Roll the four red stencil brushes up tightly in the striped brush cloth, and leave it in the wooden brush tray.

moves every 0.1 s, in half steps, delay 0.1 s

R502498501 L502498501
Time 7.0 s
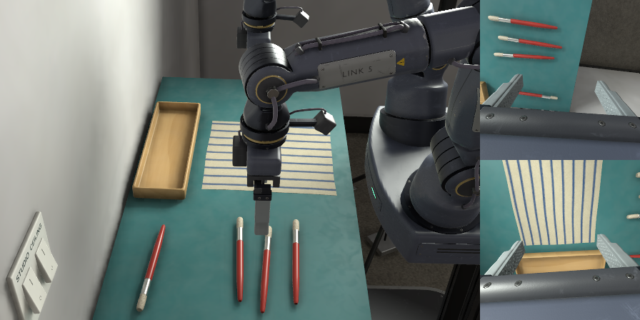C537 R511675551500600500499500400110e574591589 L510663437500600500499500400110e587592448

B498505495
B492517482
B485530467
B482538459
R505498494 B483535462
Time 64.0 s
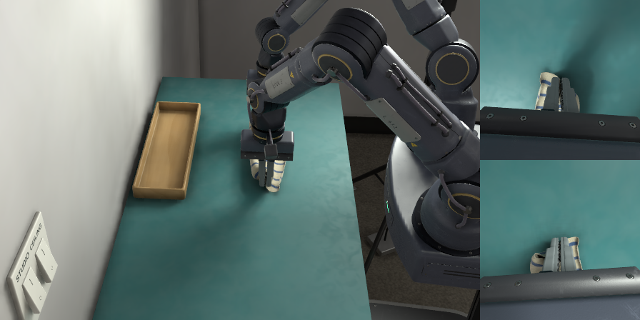C537 R519720585500600500600500495002e575607599 L516720522500600500400500505003e545610470

R459430501502500505500 L462432500500500504500
R436448502502500510500 L436448501500500509500
R418470502501500512500 L418470502501500512500
R411484501500500513500 L412484504501500514500
R410490503501500516500 L410490503501500514500
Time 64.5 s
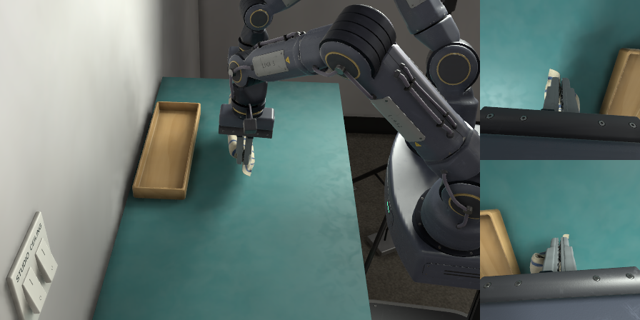C537 R502708586493600500600507495002e572609597 L499708523492600501400492505003e545610469

R408490504501500516500 L408490504501500516500
R408492504501500516500 L409492502501500516500
R409492502501500516500 L410492503501500516500
R409496502502500517500 L409498502501498516500
R410502503502500517500 L410504503501500514500
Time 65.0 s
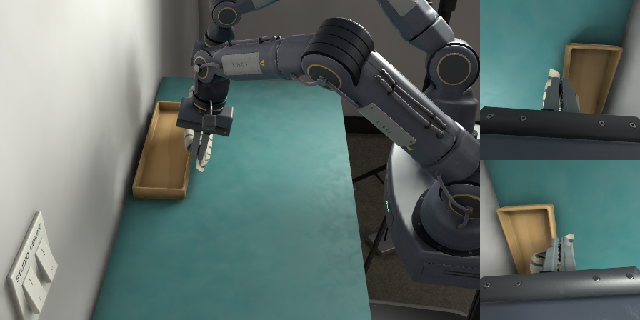C537 R477707587479598501598521495002e561618595 L474707524479598501402479504003e539618474

R418510502501500516500 L418510502501500514500
R425516501501500514500 L425514501501500516500
R443516502502500510500 L443516502501500512500
R459512501 L459514501
R479506500 L479506500
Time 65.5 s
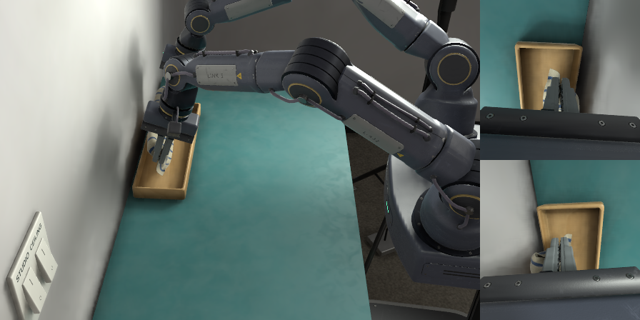C537 R458711588470595501595530496002e551630592 L456711525470595501405470504003e533629479

R496500500499500502500
hold
hold
hold
hold
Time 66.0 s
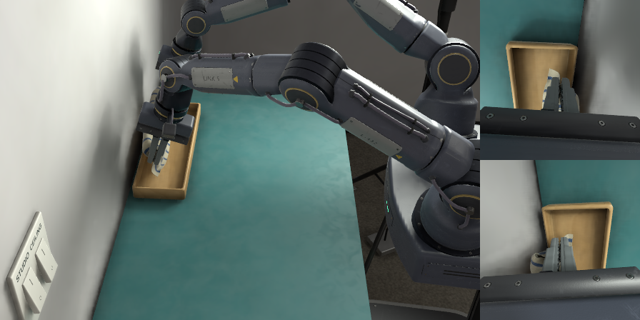C537 R458711588469595501595531496002e551630592 L455711525469595502405469504003e532630479

hold
hold
hold
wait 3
R503520499 L504520497
R505540498 L505540498
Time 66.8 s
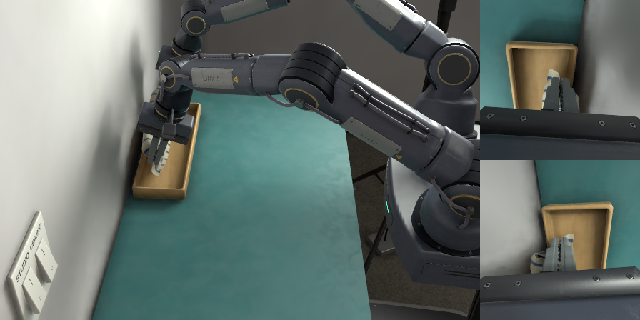C537 R458711588469595501595531496002e550631592 L455711525469595502405469504003e532630479

R514544499501500498500 L514544499
R523534499502500496500 L522532498499500497500
R529526497499500493500 L529524497500500491500
R529522497499500488500 L530522498500500487500
R529518497499500481500 L529520497500500482500
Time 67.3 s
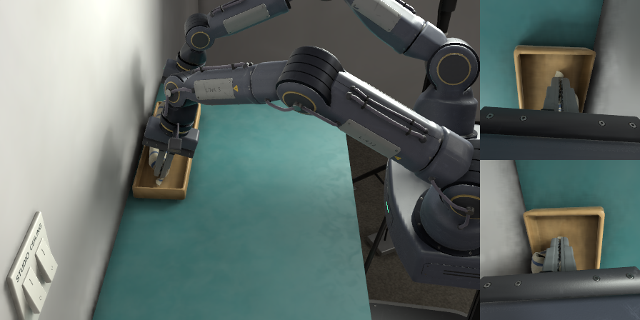C537 R462721588473596501596527496002e550633593 L459721525474596501404473504003e531632479

R527512496499500481500 L526516498500500479500
R518506496500500487500 L517508498
R508502497 L510502498500500496500
hold
hold
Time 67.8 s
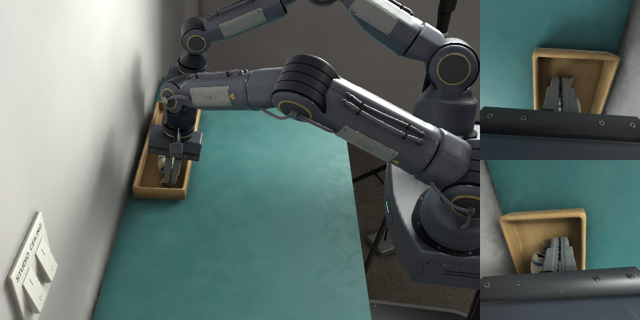C537 R466724588485599501599515496002e548635592 L464724525484599501401484504003e529635479

hold
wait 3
R503500499500500500514 L501500498500500500513
R502500501
hold
L502498496
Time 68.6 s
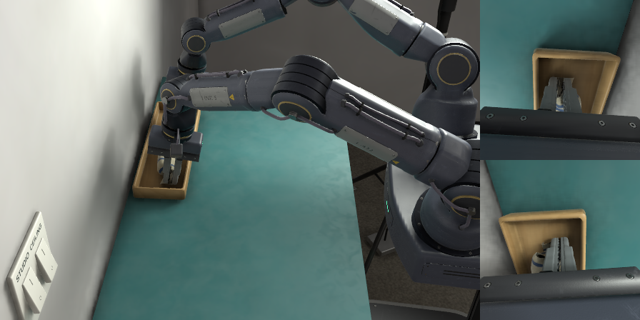C537 R466725588485599501599515496004e548636592 L463724525484599501401484504016e529635479

R503496499 L502496496
R503494504 L501494494
R502494513 L502494488
R503490520 L502490479
R501474519 L500474478
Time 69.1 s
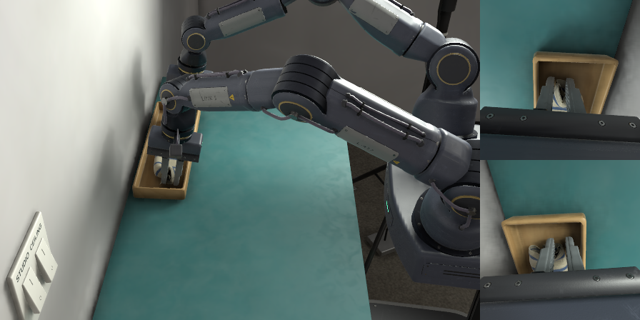C537 R466723591485599501599515496016e549635593 L463723522484599501401484504016e530634477

R503454515 L501456480
R510440515 L508440481
R520430517 L518430478e517462473
R540428519 L538428475e526448464
R557432521 L553432472
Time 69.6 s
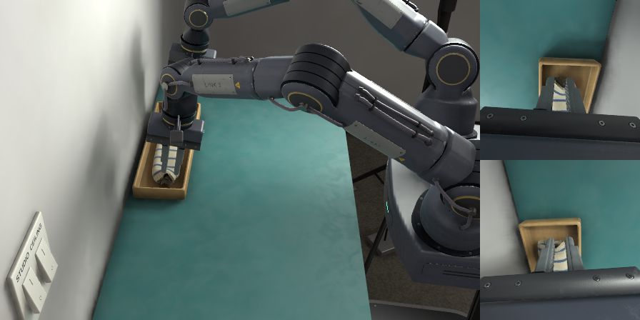C537 R470708595484599501599516496016e555626596 L467708517484599501401484504016e534623470

R566440521 L564440473
R565456518 L563454474
R557466516 L555466477
R548474512 L546474481
R529484506 L528486490
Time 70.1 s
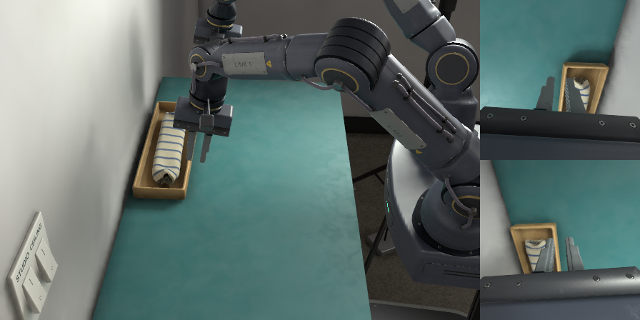C537 R486697600484599501599516496016e570613600 L482697510484599501401484504016e546609461

L511496497
hold
R501500498
hold
hold
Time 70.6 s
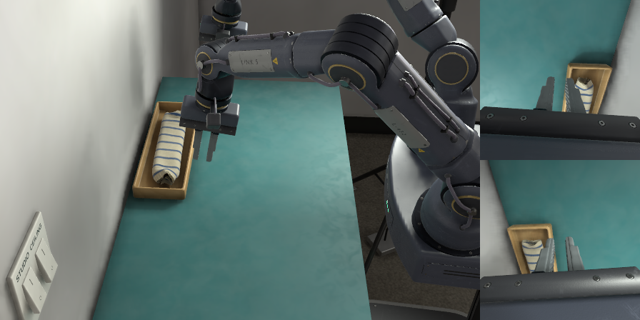C537 R487696600485599501599515496016e570612600 L483696510484599501401484504016e546608460

hold
hold
hold
hold
hold
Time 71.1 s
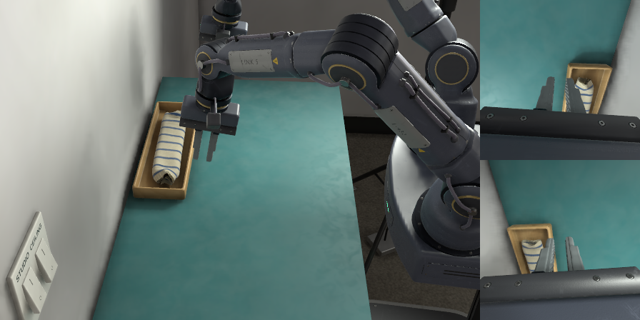C537 R487696601485599501599515496016e570612600 L483696510484599501401484504016e546608460

done
